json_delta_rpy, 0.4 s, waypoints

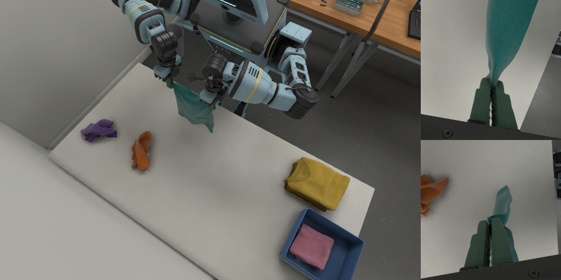R 469 -92 1076, 9 0 -100, -100 1 -9, 5. L 466 114 1077, 8 0 -100, -100 0 -8, 5. Base. Camera 909 388 1898, -35 -22 -91, -54 84 1

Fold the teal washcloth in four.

{"right": {"position": {"x": -0.4, "y": 0.2, "z": 0.3}, "rotation": {"roll": 0.0, "pitch": 0.0, "yaw": -0.2}, "grip": 0.00}, "left": {"position": {"x": -0.2, "y": 0.0, "z": 0.1}, "rotation": {"roll": 0.0, "pitch": -0.1, "yaw": -0.1}, "grip": 0.00}, "base": {"forward": 8.5, "left": 69.0, "turn_left": -0.2}}
